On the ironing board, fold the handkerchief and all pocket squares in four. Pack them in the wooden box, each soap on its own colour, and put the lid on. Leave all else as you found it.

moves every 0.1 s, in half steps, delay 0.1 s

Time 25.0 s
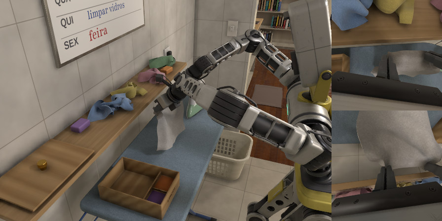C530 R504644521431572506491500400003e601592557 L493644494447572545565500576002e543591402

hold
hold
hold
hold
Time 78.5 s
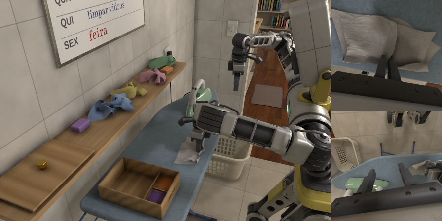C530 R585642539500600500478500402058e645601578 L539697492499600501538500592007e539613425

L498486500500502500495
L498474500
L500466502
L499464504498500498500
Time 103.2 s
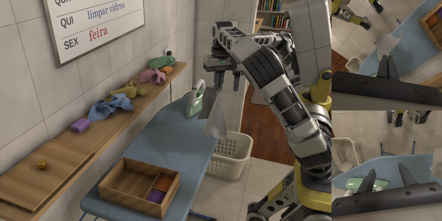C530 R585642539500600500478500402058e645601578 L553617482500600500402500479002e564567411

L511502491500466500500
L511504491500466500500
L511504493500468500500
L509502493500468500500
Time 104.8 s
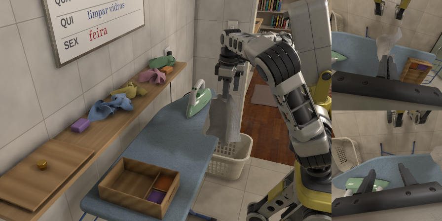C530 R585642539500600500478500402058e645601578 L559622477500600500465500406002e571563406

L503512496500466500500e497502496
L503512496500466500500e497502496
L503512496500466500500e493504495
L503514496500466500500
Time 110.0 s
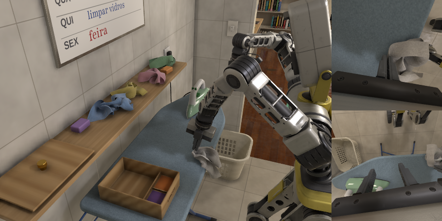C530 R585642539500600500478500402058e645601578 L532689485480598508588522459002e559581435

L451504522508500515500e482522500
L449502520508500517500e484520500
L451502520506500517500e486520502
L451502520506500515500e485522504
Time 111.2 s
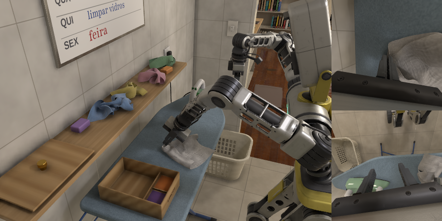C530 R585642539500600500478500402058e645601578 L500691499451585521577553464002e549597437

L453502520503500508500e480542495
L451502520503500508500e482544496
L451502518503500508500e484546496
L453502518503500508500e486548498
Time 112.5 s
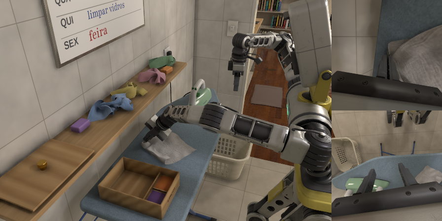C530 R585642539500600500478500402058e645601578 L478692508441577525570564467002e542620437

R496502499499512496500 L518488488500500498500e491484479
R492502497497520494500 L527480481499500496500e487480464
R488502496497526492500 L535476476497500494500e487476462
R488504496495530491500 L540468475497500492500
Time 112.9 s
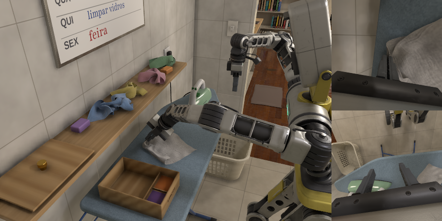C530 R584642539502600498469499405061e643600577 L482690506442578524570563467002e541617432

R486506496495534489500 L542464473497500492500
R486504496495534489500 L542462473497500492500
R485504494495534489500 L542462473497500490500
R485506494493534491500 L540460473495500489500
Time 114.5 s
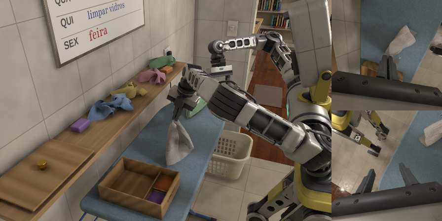C530 R567648533512590459404500472061e630599576 L513648484473596512587529460002e544589407

R475510489484530498500 L520444485494500485500
R473510488482530500500 L518448486494500487500
R474510486480528501500 L516448488495500489500
R474510486479530503500 L514448488495500489500
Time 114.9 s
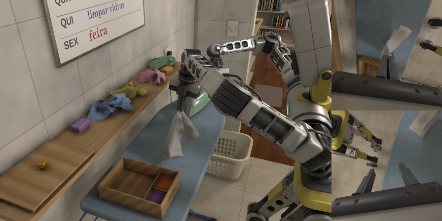C530 R562650531503584446400500495061e631602577 L517636480484598507589518459002e546586407

R474510484481530504500 L513448490496500487500
R474510484481530504500 L513448490495500489500
R472510482479530503500 L511448489495500489500
R474508484481528504500e511512506 L509452491495500489500
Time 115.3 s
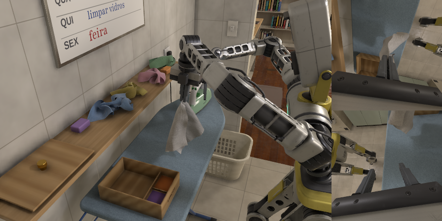C530 R556652527487575435402499518061e633606579 L520624478492600504590509458002e549583409

R476508487483524504500e510508503 L507458495495500491500
R481506489486520502500 L504468497497500494500
R487506492490514501500 L503478496499500496500
R495502495496506501500 L500488498
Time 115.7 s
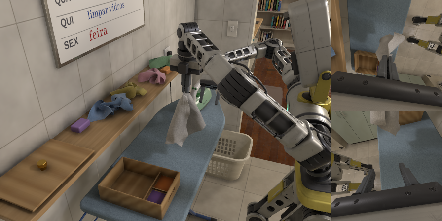C530 R551654525473566430407500536061e635609580 L522615476499600501591502458002e551581413

R498500498
hold
hold
hold
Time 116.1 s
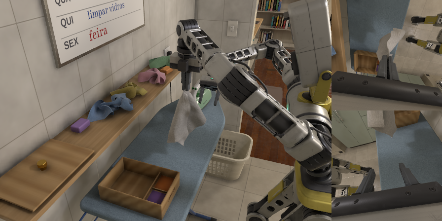C530 R550654524471565429408500538061e635609580 L522613476499600501591501458002e551581413

hold
hold
hold
hold
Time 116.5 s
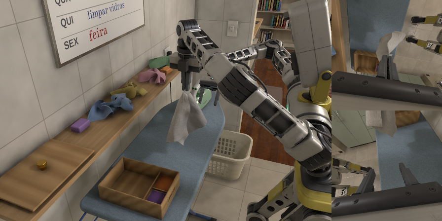C530 R550654524471565429408500538061e635609580 L522613476499600501591501458002e551581413

hold
hold
hold
hold
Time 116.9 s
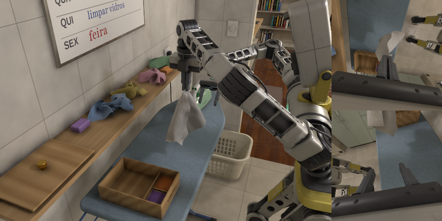C530 R550654524471565429408500538061e635609580 L522613476499600501591501458002e551581413

hold
hold
hold
hold
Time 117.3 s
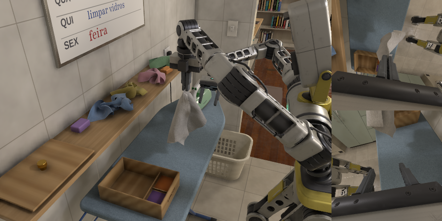C530 R550654524471565429408500538061e635609580 L522613476499600501591501458002e551581413

hold
hold
hold
hold
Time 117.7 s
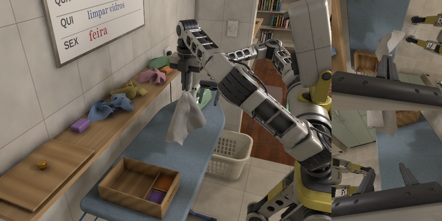C530 R550654524471565429408500538061e635609580 L522613476499600501591501458002e551581413

hold
hold
hold
hold
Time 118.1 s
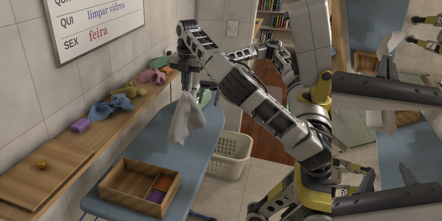C530 R550654524471565429408500538061e635609580 L522613476499600501591501458002e551581413

hold
hold
hold
hold
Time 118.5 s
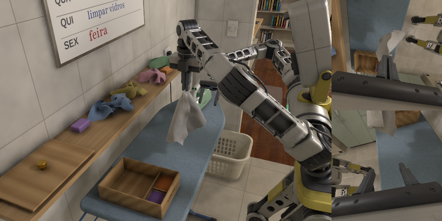C530 R550654524471565429408500538061e635609580 L522613476499600501591501458002e551581413

hold
hold
hold
hold
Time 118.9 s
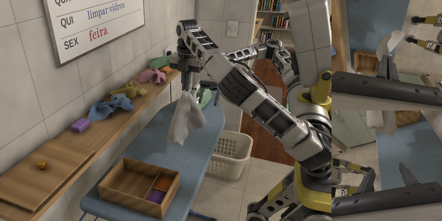C530 R550654524471565429408500538061e635609580 L522613476499600501591501458002e551581413

hold
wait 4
L500500500500506500500
L500500500500512500500
L500500502498518500500
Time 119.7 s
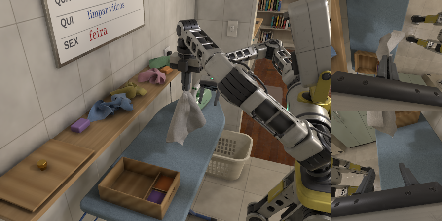C530 R550654524471565429408500538061e635609580 L522613476499600501589501455002e551581413

L500500502498524500500
L497500504500530500500
L498500502500534500500
L500500502500534500500
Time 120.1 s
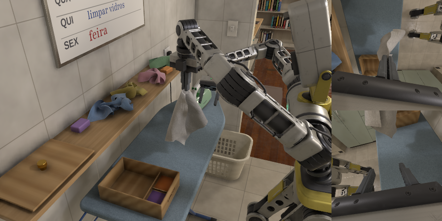C530 R550654524471565429408500538061e635609580 L521613477499600500579501439002e551582414

L499500504500534500500
L497500504500536500500
L498500502500536500500
L500500502500536500500
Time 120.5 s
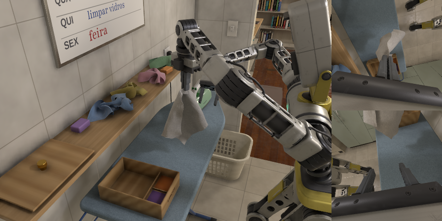C530 R550654524471565429408500538061e635609580 L521613477500600500560500420002e550583415

L500500502500536500500
L497500504500536500500
L497500504500536500500
L499500504500538500500
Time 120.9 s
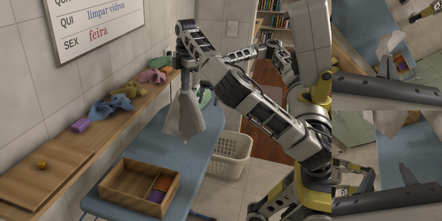C530 R550654524471565429408500538061e635609580 L521613478500600500536500407002e549584416

L499500504500538500500
L498500502498536500500
L498500502498534500500e503496506
L499500504500536500500
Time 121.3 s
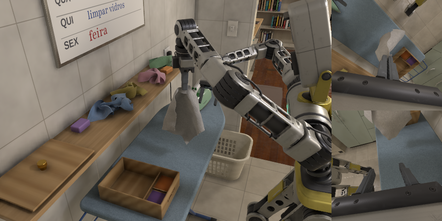C530 R550654524471565429408500538061e635609580 L521613478500600500508500400002e549585417

L500500502500536500500e508490503
L500500502500534500500
L499498504500532500500
L497500504500532500500
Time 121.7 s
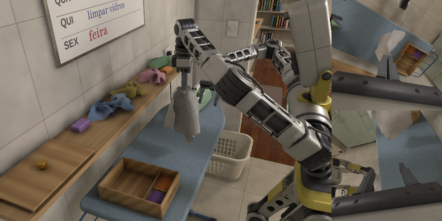C530 R550655524471565429408500538061e635609580 L521613479500600500482500402002e550583418

L498502502500528500500
L500500502500522500500
L500500502500514500500
L500500500500508500500
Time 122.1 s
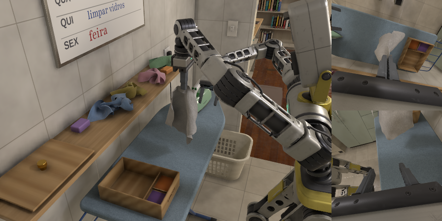C530 R550654524471565429408500538061e635609580 L520613480500600500463500407002e550584419

hold
hold
hold
hold
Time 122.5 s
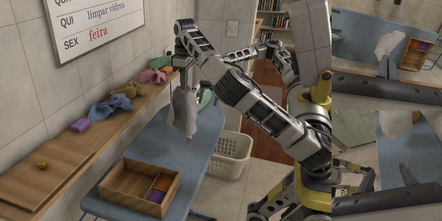C530 R550654524471565429408500538061e635609580 L520613479500600500461500408002e549584419

hold
hold
hold
hold
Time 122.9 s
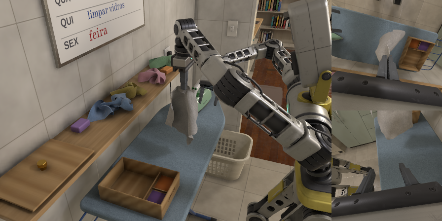C530 R550654524471565429408500538061e635609580 L520613479500600500461500408002e549584419

hold
hold
hold
hold
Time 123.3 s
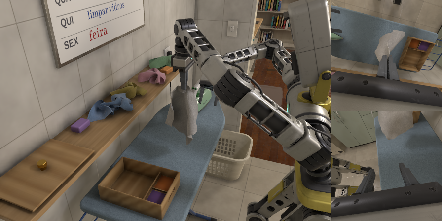C530 R550654524471565429408500538061e635609580 L520613479500600500461500408002e550584419

hold
hold
hold
R497498490500502500467
R497496479500506500500
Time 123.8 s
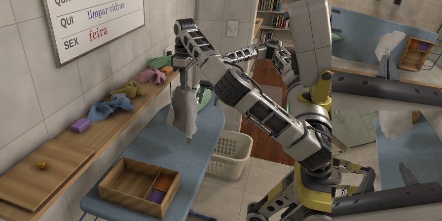C530 R550654524471565429408500538061e635609580 L520613479500600500461500408002e550584419

R493492465500508500500
R490490454500510500500
R489490448500510500500
R489490444500512500500
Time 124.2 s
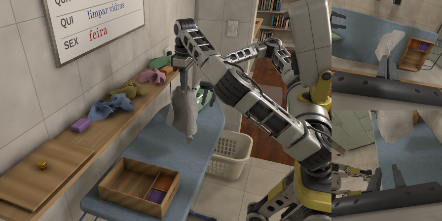C530 R548653517467565431410500543028e633607579 L520613479500600500461500408002e550584419

R487488442500512502500e476466483
R487486442498512502500e475460479
R487488444498512500500
R487488444500512500500
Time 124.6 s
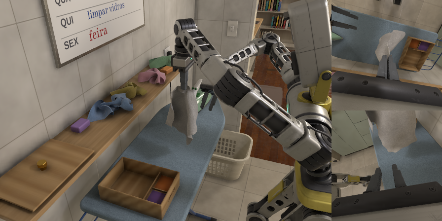C530 R545651504461564434414500551028e628600575 L520613479500600500461500408002e550584419

R489488442500512500500
R489488442500512500500
R487488444500512500500
R487488444500512500500
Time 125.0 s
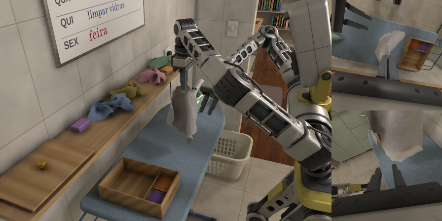C530 R543648492455564438419500559028e621589568 L520613479500600500461500408002e550584419

R487488442500512500500
R487488444500512500500
R489488448500512502500
R490490452500510502500
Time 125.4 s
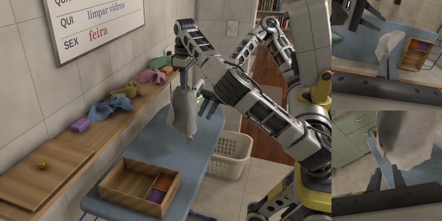C530 R540645479450565442425500566028e615576553 L520613479500600500461500408002e550584419

R493492463500508500500
R495494473500506500500
R498496488
R499500496
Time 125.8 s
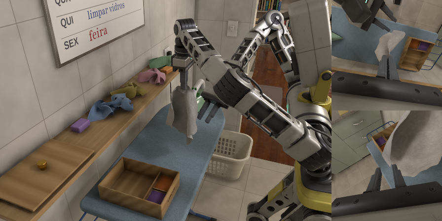C530 R538644471446564446429500571028e613568540 L520613479500600500461500408002e550584419

hold
hold
R497502504 L500500500
R493504507
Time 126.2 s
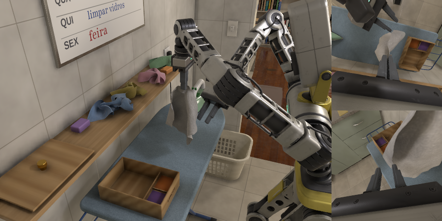C530 R537644470446564446429500571028e613568539 L520613479500600500461500408002e550584419

R489508511
R487510510
R489510507
R492510501500498500500
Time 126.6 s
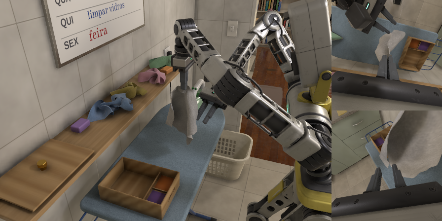C530 R535645472446564446429500571028e611570541 L520613479500600500461500408002e550584419

R493512495
R493512491
R492514485
R490512481
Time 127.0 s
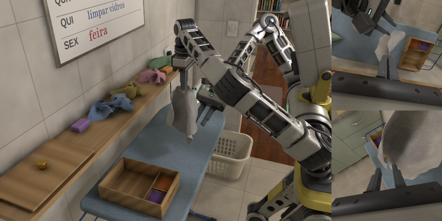C530 R534648472446564445429500570028e608572541 L520613480500600500461500408002e550584419

R491512477
R493512477
R493508479
R494506485
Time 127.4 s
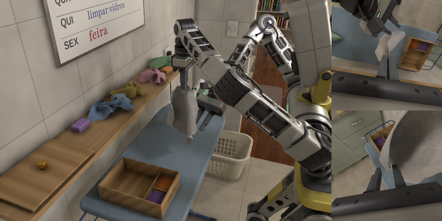C530 R532650467446564445429500570028e604571535 L520613479500600500461500408002e550584419

R497502492
hold
hold
hold
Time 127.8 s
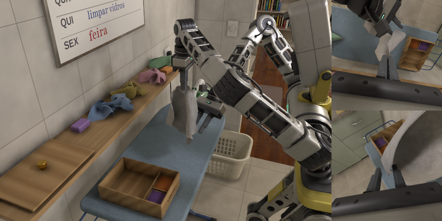C530 R531651465446564445429500570028e603571533 L520613479500600500461500408002e550584419

R500500500500500500495
hold
R500500500500500500495
hold
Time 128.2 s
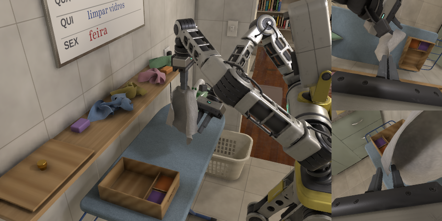C530 R531651465446564445429500570018e603571533 L520613479500600500461500408002e550584419

R500500500500500500495
hold
R500500500500500500496
hold
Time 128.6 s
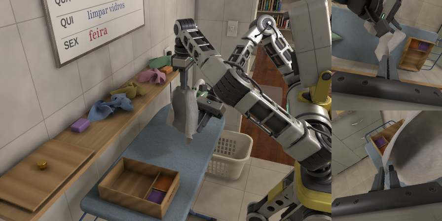C530 R531651465446564445429500570013e603571533 L520613479500600500461500408002e550584419

R500500500500500500497
hold
hold
hold
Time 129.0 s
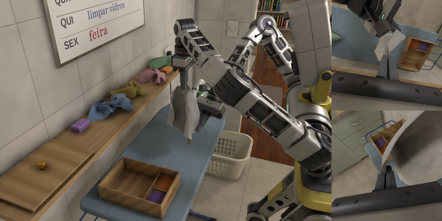C530 R531651465446564445429500570002e603571533 L520613479500600500461500408002e550584419

R500500500500500500497
hold
hold
R500500500500500500504
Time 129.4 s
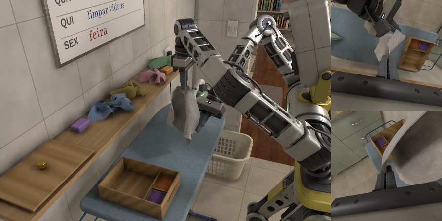C530 R531651465446564445429500570002e603571533 L520613479500600500461500408002e550584419

hold
hold
hold
hold
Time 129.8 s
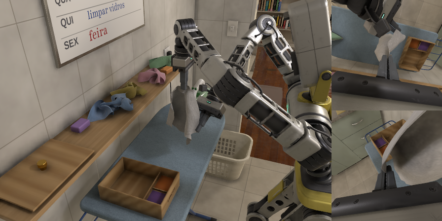C530 R531651465446564445429500570002e603571533 L520613479500600500461500408002e550584419

R507502511502500498500 L500500500500494500500
R511502522504498497500 L502500498500486500500
R518502535507496493500 L504500497500478500500
R523502543509494491500 L507502495500474500500
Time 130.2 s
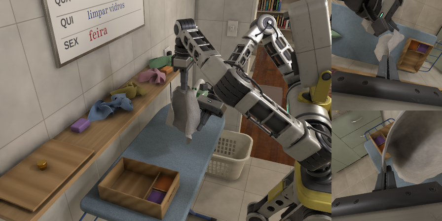C530 R533651468448566446428500569002e604571535 L521613479500600500468500405002e550584419

R526502550511492489500 L507502493500468500500
R528502550512492487500 L509502493500466500500
R526504548514492488500 L509504493500466500500
R524502546513490490500 L511504493500464498500
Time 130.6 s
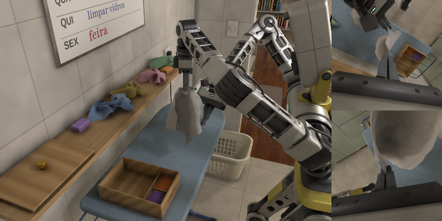C530 R538652478457575449424500565002e609574545 L522614478500600500491500400002e550583416

R523500543513490490500 L511504491502464498500
R523498541513492490500 L511506491502466498500
R521494539513492490500 L513508490501466496500
R519490539513492492500 L515508490501464494500
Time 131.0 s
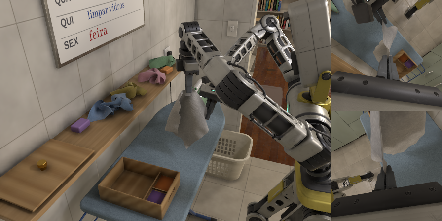C530 R543652487465582454421500561002e614576552 L524615476501600501515501401002e550582412

R519486537513492492500e517508522 L517510492501464496500
R520484533513492490500e513514524 L517510490501466496500
R518484531513492490500e509516521 L517512490501466494500
R516482528513490492500e508514517 L517514490503466494500
